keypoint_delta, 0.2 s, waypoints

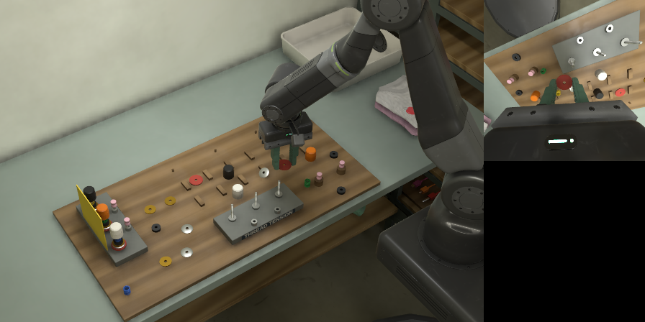R 94 1197 1210, 1 100 0, -95 1 -33, 31. Base. Camera 2091, 0 70 71, 100 0 0

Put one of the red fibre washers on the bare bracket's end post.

R491501477492500503504499497 B500500500
